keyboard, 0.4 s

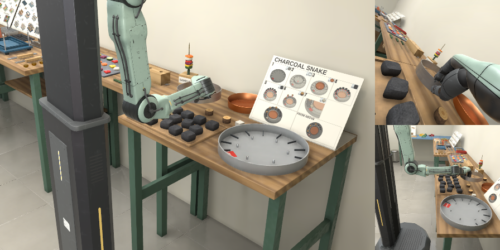R 59 764 1898, -1 86 52, -2 -52 86, 0, tips 21 43 147, 29 63 150, 5 60 147, -16 62 146. Base. Camera 836, 1 43 90, 100 -3 0

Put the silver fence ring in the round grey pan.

> d27 r20 s62 e2 thumb -1 1 -1 index 0 -1 -1
